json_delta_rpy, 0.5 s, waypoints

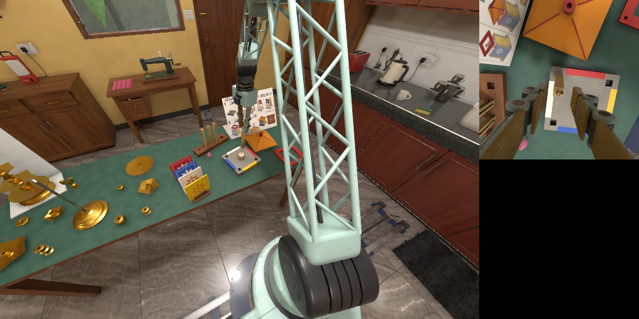R 780 -188 982, 1 0 -100, -98 -22 -1, 40. Camera 51 177 1585, 60 -28 -75, -42 -91 0

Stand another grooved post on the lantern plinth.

{"arm": {"position": {"x": 44.1, "y": 56.9, "z": 36.4}, "rotation": {"roll": 0.0, "pitch": 0.5, "yaw": 1.8}, "grip": 0.25}}
